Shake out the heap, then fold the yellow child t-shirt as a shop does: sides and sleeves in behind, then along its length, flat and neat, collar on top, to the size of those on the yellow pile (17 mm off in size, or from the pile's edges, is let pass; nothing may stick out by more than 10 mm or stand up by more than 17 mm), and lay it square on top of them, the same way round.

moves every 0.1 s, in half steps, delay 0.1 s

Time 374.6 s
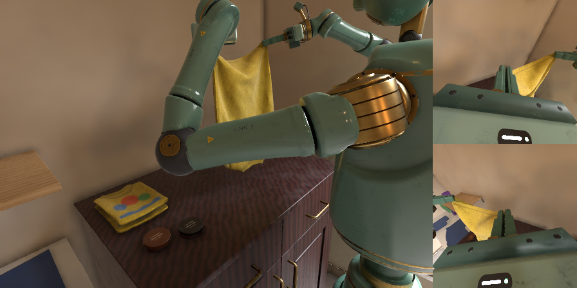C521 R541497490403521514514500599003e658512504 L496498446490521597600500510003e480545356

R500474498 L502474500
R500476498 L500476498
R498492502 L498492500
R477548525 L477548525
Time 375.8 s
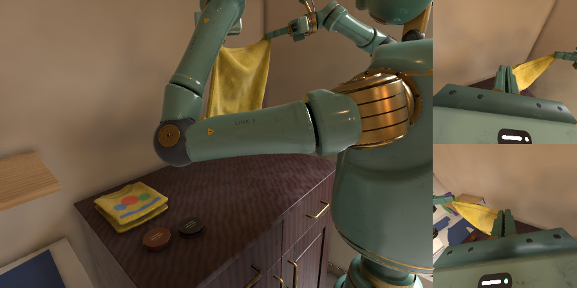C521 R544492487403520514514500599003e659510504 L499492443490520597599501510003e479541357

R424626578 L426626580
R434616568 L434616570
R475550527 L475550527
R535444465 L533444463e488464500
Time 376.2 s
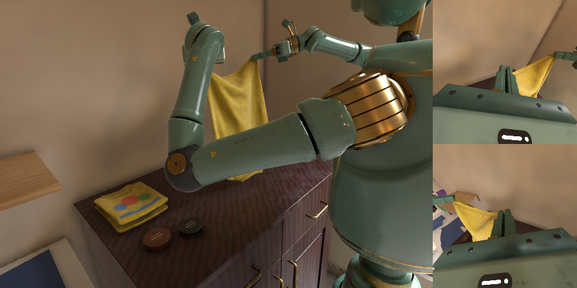C521 R533510499403522513514501599003e654519506 L487510455491522597600500509003e483555358

R576370424 L574370420e470392495
R566386432 L566386430
R527454469 L527454469
R473552527 L475550527
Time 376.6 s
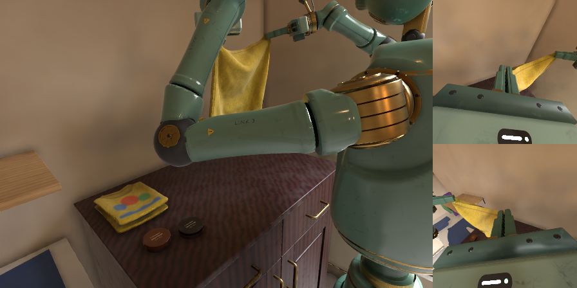C521 R545491487403520514514500599003e659510504 L500491442490520597599501510003e479541357

R436622566e480558516 L438622567
R445612555 L445612559
R480550520 L479548523
R527476473 L525474471
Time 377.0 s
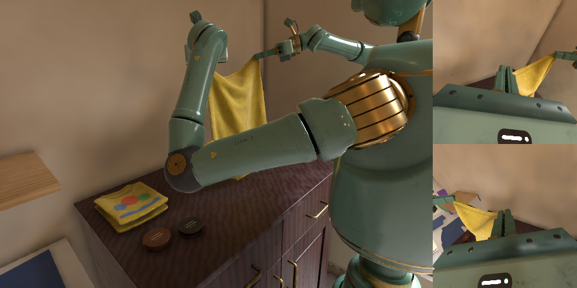C521 R534509497403521513514501599003e656518506 L489510453491521597600500510003e483555357

R559434443 L559434439e480446484
R551448449 L549448447
R521490477 L521490477
R500512498 L502512500
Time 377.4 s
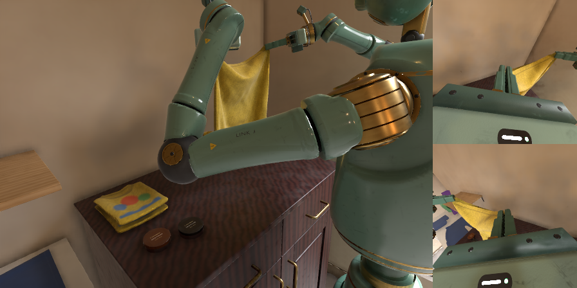C521 R544501487403521514514500599003e660514505 L498501444490521597600501510003e481549355

hold
hold
hold
hold
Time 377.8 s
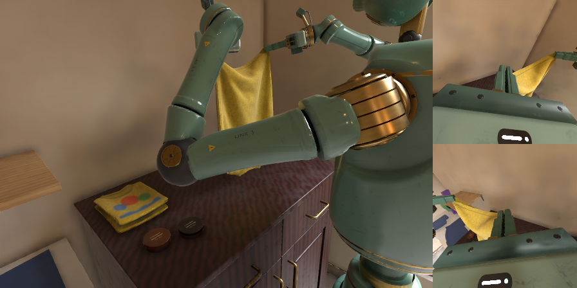C521 R543502488403521514514500599003e660515505 L498502444490521597600500510003e481550354

R514504486500484498500 L514504486498514500500
R527508469502470494500 L529508469494528500500
R537508459502464494500 L539508459492536502500
R539506457502464492500 L541506459494536502500
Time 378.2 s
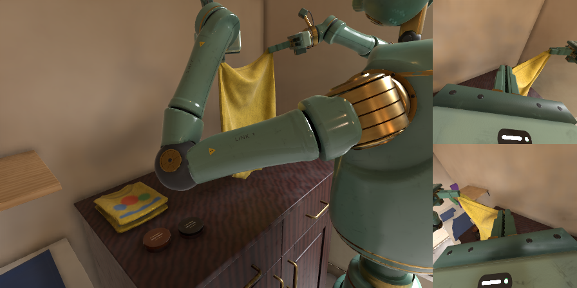C521 R547504484403524501501499600003e664516504 L502504440503523597600501497003e481550351

R539508459500462492500 L537508461492536500500
R537508461500462494500 L535508463492536500500e502506484
R533506465500466494500 L531508465494534500500
R529504467500470494500e500522504 L529506467494530502500
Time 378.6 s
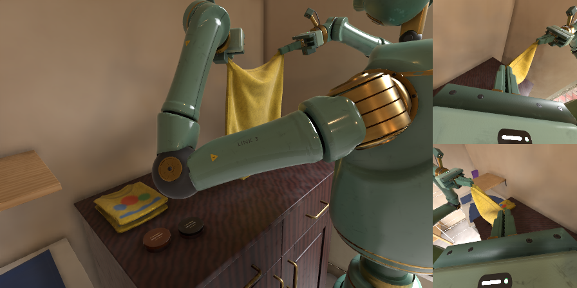C521 R554505476407528477476500597003e670519502 L509505432526528592596501472003e481551345

R529504467502474494500e484548510 L529506467494526502500e500496494
R533508465502476494500e486552510 L531508465494524502500e500498486
R539512463502478494500e494542504 L537510461494522502500
R541512457504480496500e498530500 L541510459494520504500
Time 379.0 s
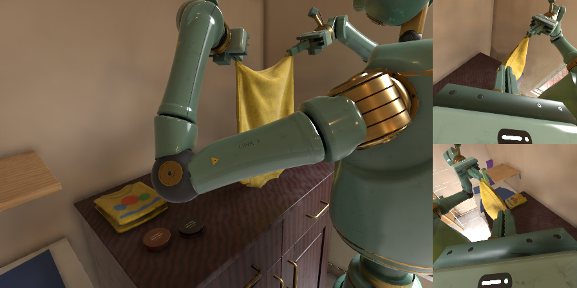C521 R560507470413532463461500592003e669526503 L515507426541532586590501457003e481551343

R541510455504480494500e498530502 L543510457494520504500
R541512457504480494500e498524500 L541512457494520504500
R539512459504478494500e498518500 L539514459494520504500
R541512457504478494500e496518500 L539512459494520504500
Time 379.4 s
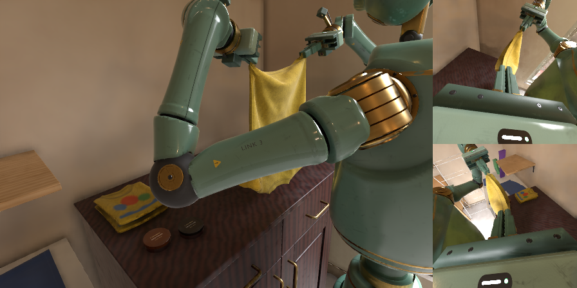C521 R569509461421536451447499585003e669532503 L524510417552537577582501443003e481550338

R541512457504480494500e496516500 L539512457492520504500
R541512457504480494500e498512500 L541512457492520504500e500502498
R537510461504482494500e496510500 L537510461494518502500e500510510
R523506475502488496500 L521506475e502510512
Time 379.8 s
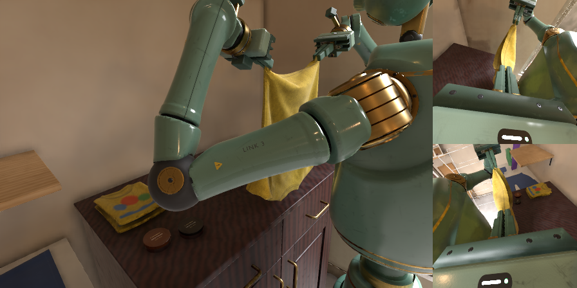C521 R577512453429540443437499578003e669535503 L531512409560541568575501434003e481550336

L508502492e500504506
R502500498
hold
hold
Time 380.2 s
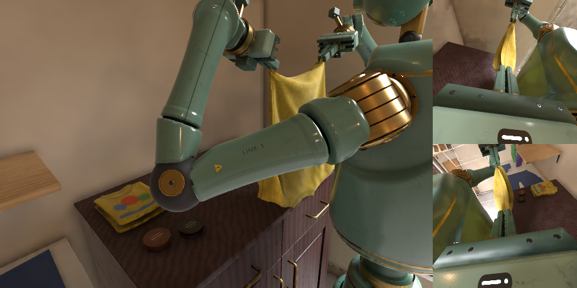C521 R580512450432542439433500574003e669536503 L534513406563542565572500430003e481552337

hold
hold
hold
hold
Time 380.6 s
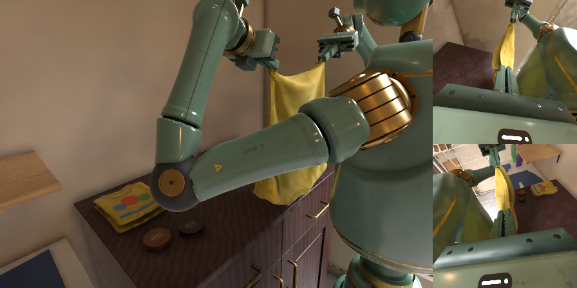C521 R580512450433542439433500574003e669536503 L534513406563542565572500430003e481551337

hold
hold
hold
hold
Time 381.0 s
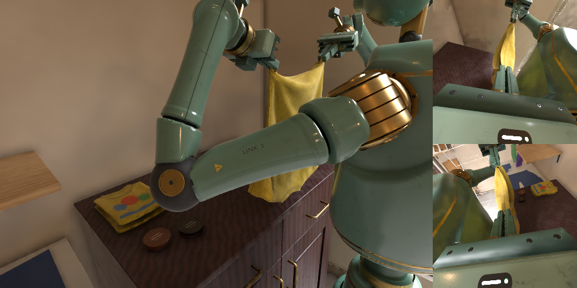C521 R580512450433542439433500574003e669536503 L534513406563542565572500430003e481551337

hold
hold
hold
hold
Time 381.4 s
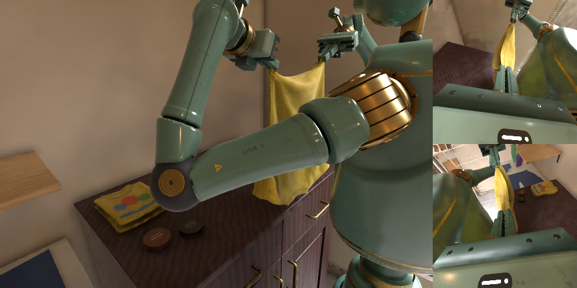C521 R580512450433542439433500574003e669536503 L534513406563542565572500430003e481551337

hold
hold
hold
hold
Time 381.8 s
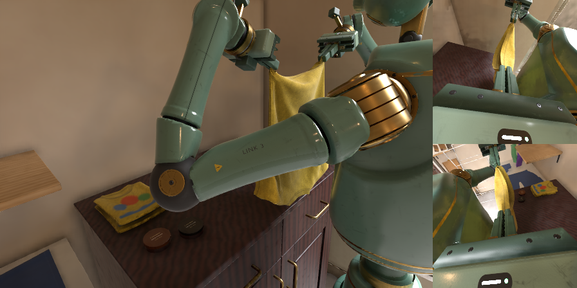C521 R580512450433542439433500574003e669536503 L534513406563542565572500430003e481551337

hold
hold
hold
hold
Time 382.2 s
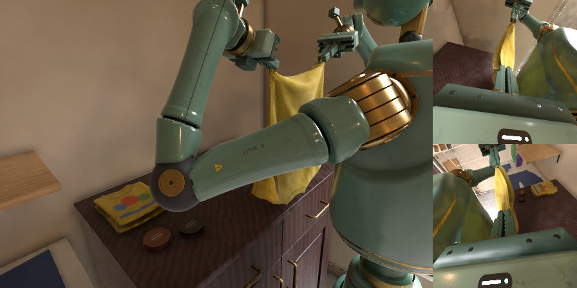C521 R580512450433542439433500574003e669536503 L534513406563542565572500430003e481551337

hold
hold
hold
hold
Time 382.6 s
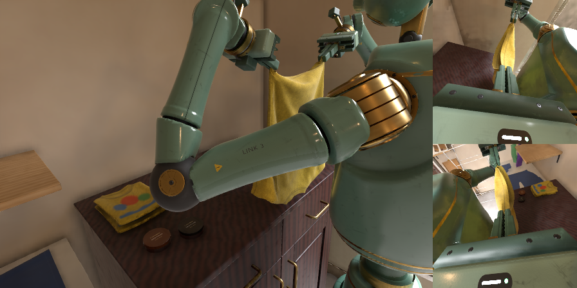C521 R580512450433542439433500574003e669536503 L534513406563542565572500430003e481551337

hold
hold
hold
hold
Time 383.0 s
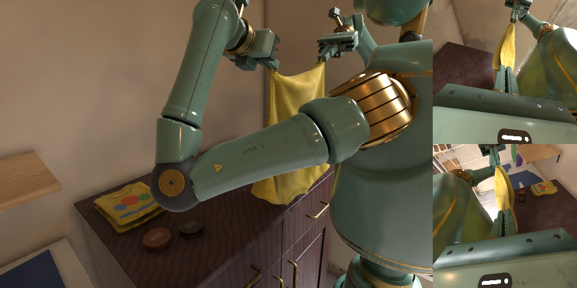C521 R580512450433542439433500574003e669536503 L534513406563542565572500430003e481551337

hold
hold
hold
hold
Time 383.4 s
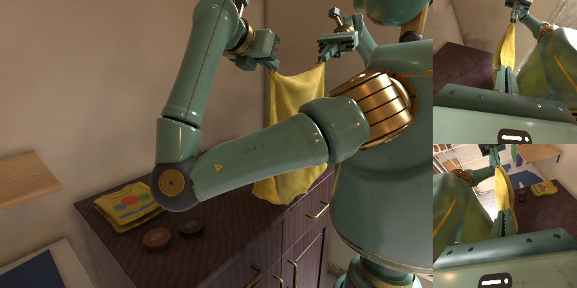C521 R580512450433542439433500574003e669536503 L534513406563542565572500430003e481551337

hold
hold
hold
hold
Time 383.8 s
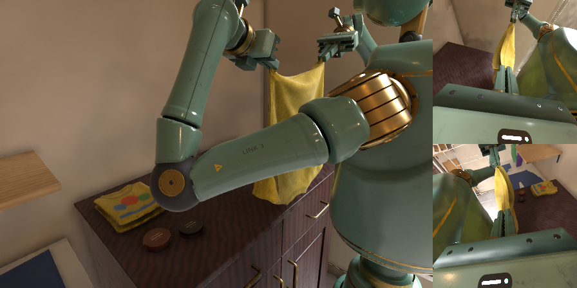C521 R580512450433542439433500574003e669536503 L534513406563542565572500430003e481551337

hold
hold
hold
hold
hold
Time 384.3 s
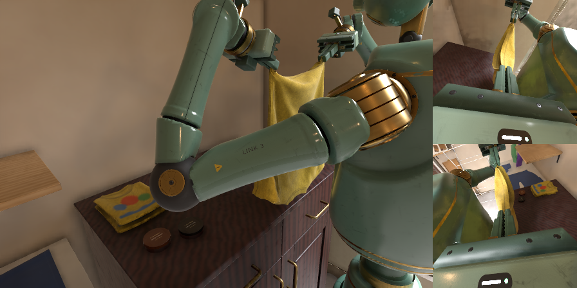C521 R580512450433542439433500574003e669536503 L534513406563542565572500430003e481551337

hold
hold
hold
hold
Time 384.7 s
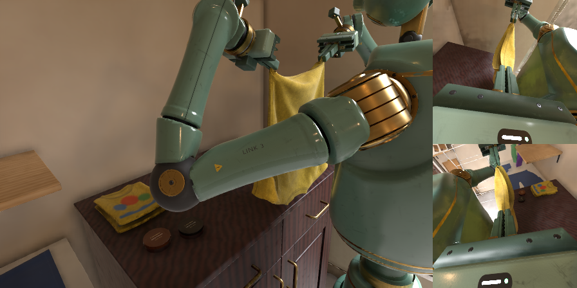C521 R580512450433542439433500574003e669536503 L534513406563542565572500430003e481551337

hold
hold
hold
R500514500e500514498 L500514500
R500530500e504530496 L500530500
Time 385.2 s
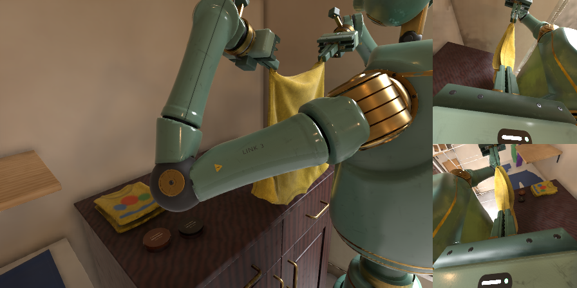C521 R580513450432542439433500574003e669536503 L534513406563542565572500430003e481551337

R500538500500502500500e504534492 L500538500
R500536500e502534492 L500536500500498502500
R500536500e502536492 L500536500
R498536502500502500500e500538492 L498536502500498500500
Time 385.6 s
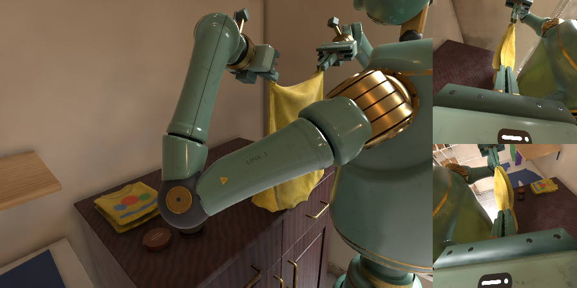C521 R579519450432542440434500575003e670542502 L534520406563542566572500431003e484558335

R490532508502506498500e492538496 L490532510498494500500
R482526516502510496500e482532498 L482526516498490502500
R479524523502512496500e478530499 L478524521496488504500
R479524523502512498500e478532497 L479524523496488504500
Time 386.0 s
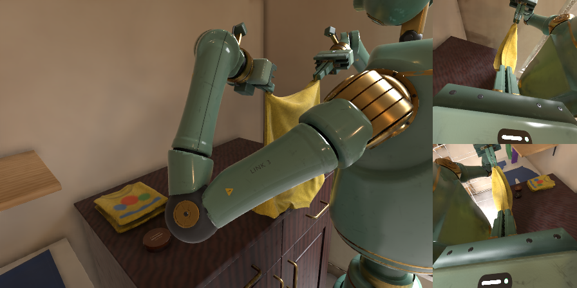C521 R577527453430543443438500578003e668550501 L531527409559543568576500435003e487563333

R479524523504512498500e476534497 L479524523496488502500
R479524523504512496500e476530499 L479522523498488502500
R479522523502514496500e484522496 L479524523498488502500
R479524523502514496500 L479524523498486502500
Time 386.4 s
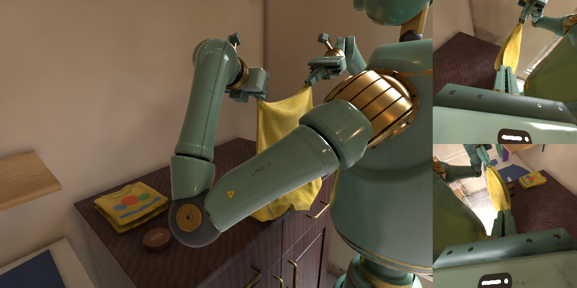C521 R572532458426546450444500583003e663557500 L527532414552546572581500441003e488566333

R475528527502518496500 L475528527496482502500
R471534533502522496500 L469534533496478504500
R467534535502524496500 L465536537496476504500
R465536535502524496500 L465536537496476502500
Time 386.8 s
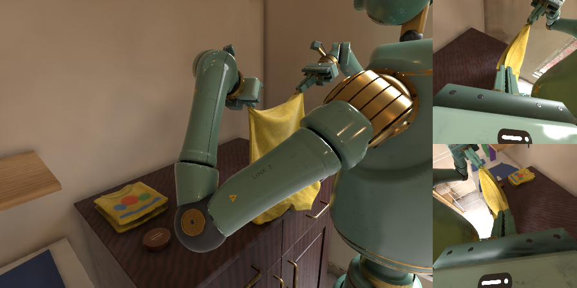C521 R566538464422548461456501590003e662560499 L521539420542549577588500452003e490569334

R465536535504524496500 L467536535496476502500
R467536537504524496500 L467534535496474502500
R467534537502526496500 L467534535496474502500
R467534537502526496500 L465536535496474502500e513522522
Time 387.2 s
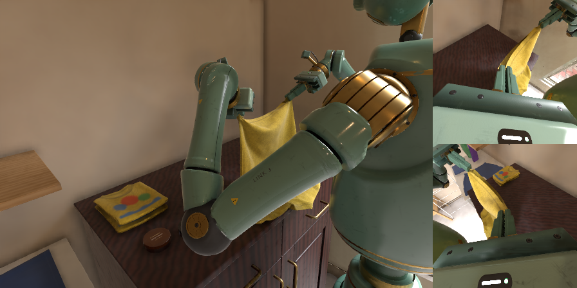C521 R559546471418551476472500596003e659563498 L514546428527551581595500468003e492573336

R467536537502526496500 L465536535494474502500e513522524
R467536535502524496500 L465536535494476502500
R469538535502524494500e480510498 L467536535496476502500
R469540533500526494500 L469540533494474500500
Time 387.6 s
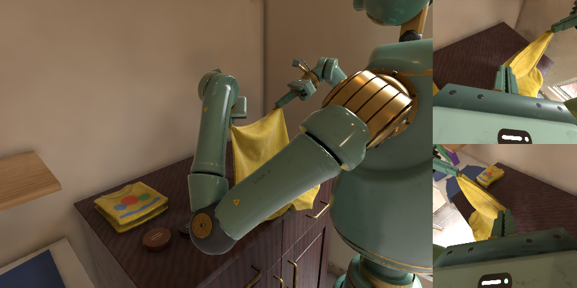C521 R551554479417554490489500599003e655567497 L506554435513555583599500485003e494577340

R469540533500526494500 L469540533494474500500
R471536529500524494500 L471536531494476500500
R482522518500516496500 L482524518496484500500
R494508506 L494508506
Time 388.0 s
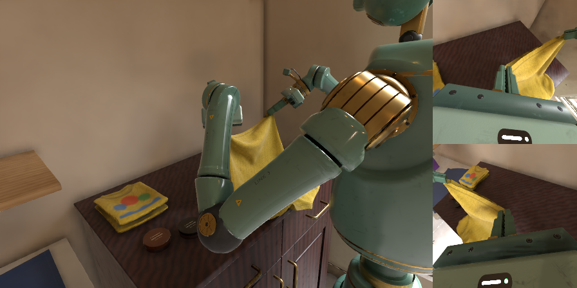C521 R545562485419558504506501600003e650570496 L500562442499558581600499502003e497581345

hold
hold
R486516512500510496500 L488516512498490500500e512512516
R475532527500520494500 L475532527494478500500
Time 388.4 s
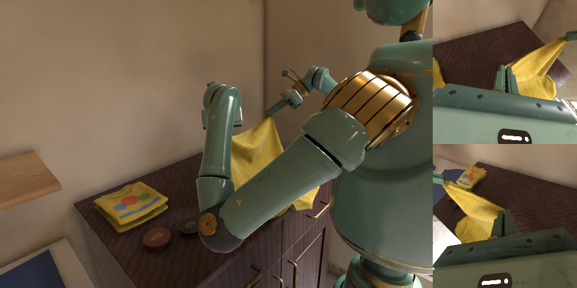C521 R545563486419558506508501600003e649570496 L500563442497559581600500504003e497581346

R469542533500526494500 L469542533492474500500
R469542533500526494500 L469540533494474500500
R471540531500526492500 L471540531494474500500
R471540531500526494500 L471540531494474500500e523516533
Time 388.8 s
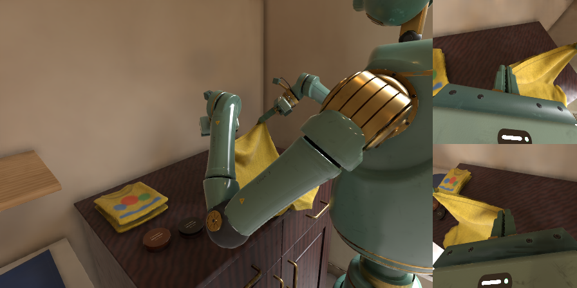C521 R538571493424562519525501597003e642574494 L493571449483562576598500522003e501584352

R471542533500522496500 L469542533496478500500e525516531
R469544533500520498500 L469544533498480500500e523514525
R469544531498518498500 L469544533498482500500e519512524
R469542531498518498500 L469542531498482500500e519510524
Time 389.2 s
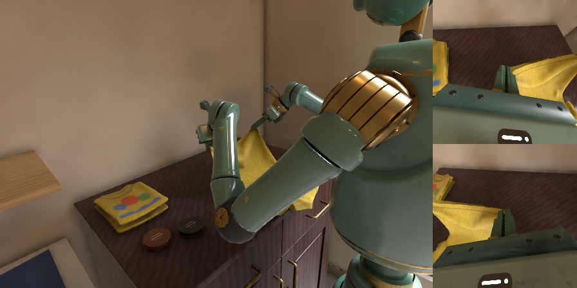C521 R531580499430565530540500592003e635577491 L487581456472565571593500537003e505587358

R471542531500518498500 L469542533498482500500
R471544533500518498500 L469542533500482500500
R469544531500518500500e467516479 L469542533500482500500
R469544531500516500500e465514479 L469544531500482500500
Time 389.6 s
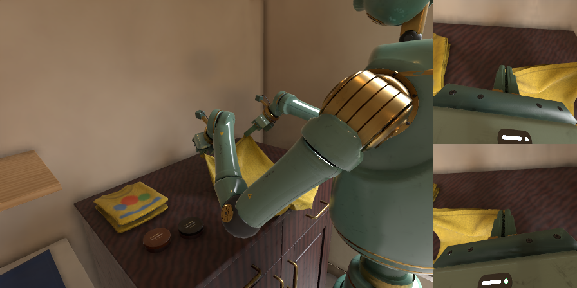C521 R525590506436566538551500586003e629580488 L480590463464566566588500548003e508589363

R469544531500516498500 L471542533498482500500
R471542531500518498500 L471542533498484500500
R473542531500516500500 L471540531500486500500
R473540529500512500500 L471540529502488500500
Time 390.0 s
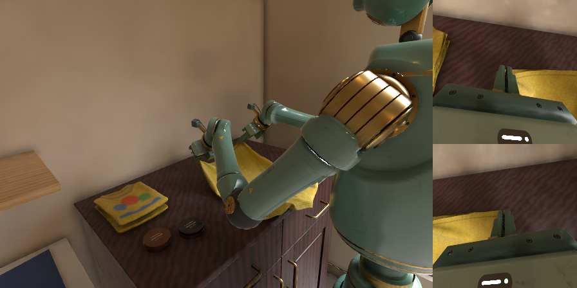C521 R518599513442567546562500579003e621582484 L474599470457567560582500558003e511588370

R473538529500510500500 L473538527500490502500
R473538529500510502500 L473538529500490502500
R473540529500508502500 L471538529502490500500
R473538529502508500500 L473540529502490500500
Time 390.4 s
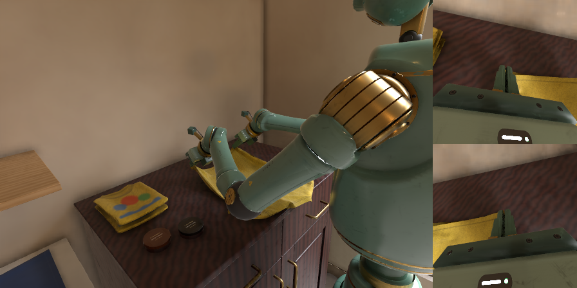C521 R512607519445567550567500574003e615581481 L468608476452567557577501564003e511586375

R473538529502510500500 L473538529500490500500
R473538527500510502500 L473536527500490500500
R479534523 L479530523
R486526516500502500500 L486526516
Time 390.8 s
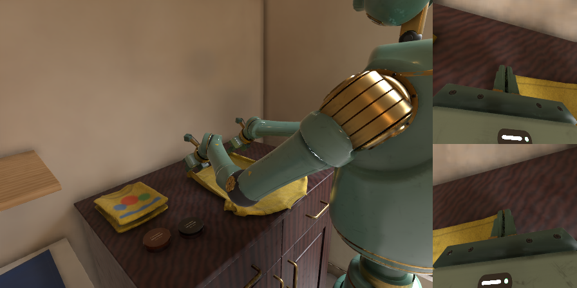C521 R506616525448567553572500570003e607578479 L462616482449567553572500569003e512583382

R490522512 L488524510
R490522508 L490520510
R494514506 L494512506
hold
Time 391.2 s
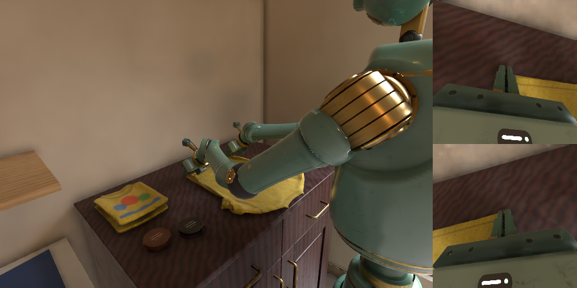C521 R504621527449567553572500569003e602576478 L460621485449567553572500569003e512580386

hold
hold
hold
R500500500496500504500 L502492500500500502500
R500498500494500508500 L504486502498500504500
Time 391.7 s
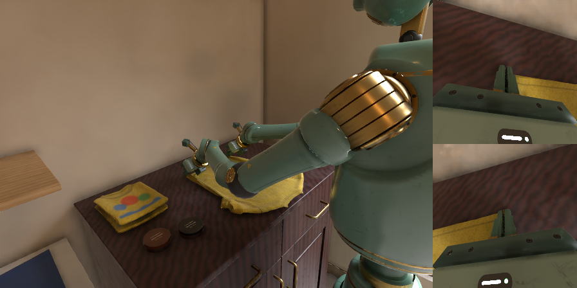C521 R504621527448567553572500569003e602576477 L459621485449567554572500569003e512579387

R500496500492500508500 L504482502496500504500
R502496500492500508500 L506480504496500504500
R500496500492500508500 L508480506496500504500
R500498500492500510500 L512478508494500506500
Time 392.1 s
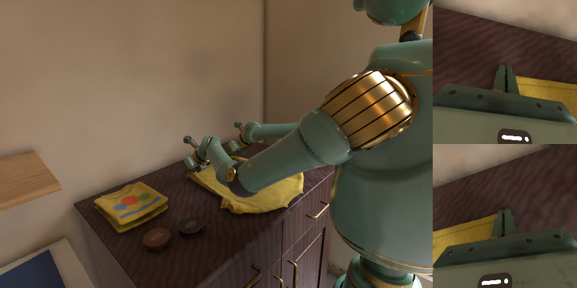C521 R504621527445567550572507569003e603576478 L460618485447567552572504569003e513579387

R500498500490500510500 L514478510492500506500
R502498500490500508500 L516480510492500506500
R502498500492500508500 L516484512492500508500
R500498498492500508500 L518488516492500510500
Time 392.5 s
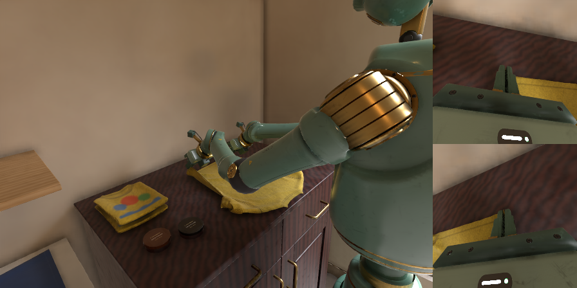C521 R504621527441566546571517568003e605577479 L463614487444567549572510569003e514578390

R500498498492500510500 L520490518492500508500
R500498500492500508500 L520492518492498508500
L520498518492500508500
R500498500498500502500 L520504518492500510500
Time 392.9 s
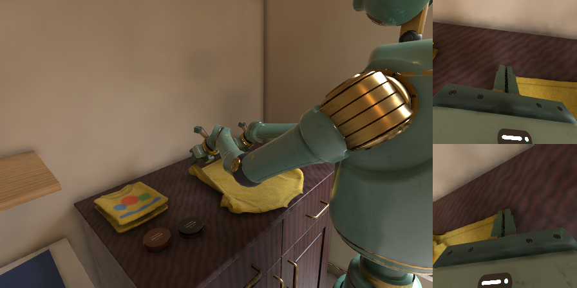C521 R504620527437565542570525567003e607578480 L467612490440566545571518568003e517576395

L518508518492500508500
L520508518492500508500
L516510516492500508500
L514516512494500506500
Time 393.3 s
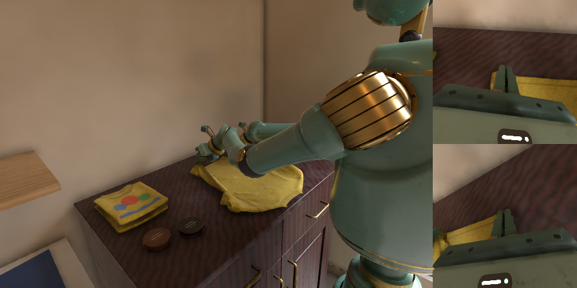C521 R504620527436565541570526567003e607578480 L471613494436564541570527567003e521572401

L512518512496500504500
L512518512496500504500
L510514510496500504500
L508512506
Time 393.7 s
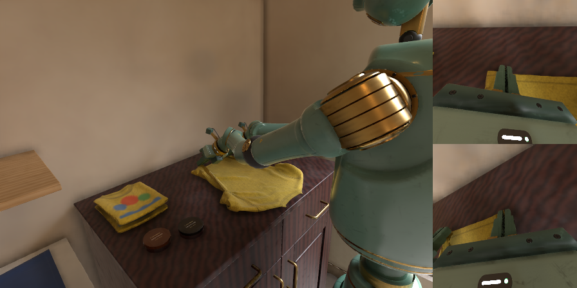C521 R504620527436565541570526567003e607578480 L473617497433563539568532566003e526568406

L506512504498500502500
L504510504
hold
L502502500
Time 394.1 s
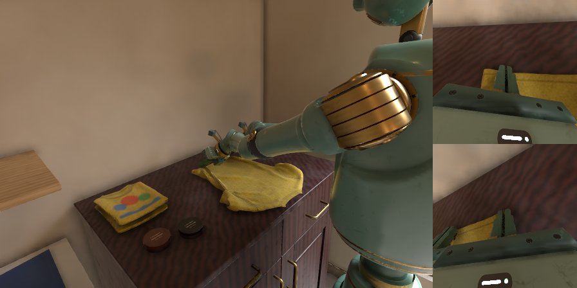C521 R504620527436565541570526567003e607578480 L474620498432563538568534565003e530563411

hold
hold
L504498502502500498500
L508498504504500496500
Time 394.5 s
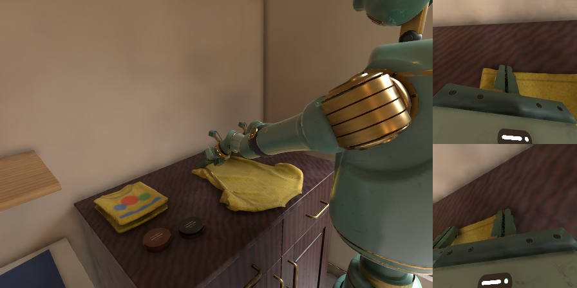C521 R504620527436565541570526567003e607578480 L474620498432563538568534565003e530563411

L510498506504500496500
L508498506504500496500
hold
L502500500502500498500
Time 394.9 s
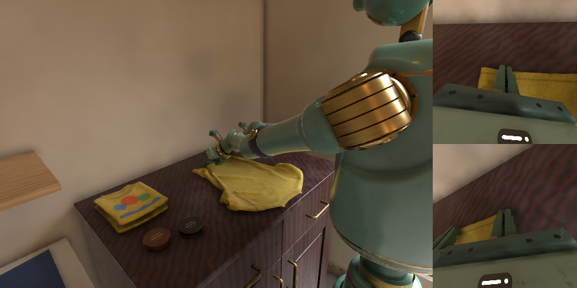C521 R504620527436565541570526567003e607578480 L476620500434564539569531566003e530563411

hold
hold
L502498502504500496519
L504498504506500494500
